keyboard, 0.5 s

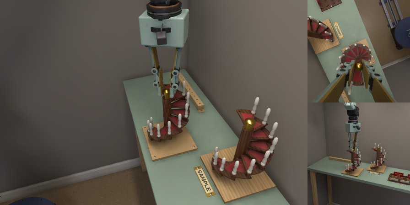R 16 403 566, 0 100 -1, -96 0 28, 26. Base. Camera 652, -4 63 78, 100 7 0

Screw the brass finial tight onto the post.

> d1 e43 x6
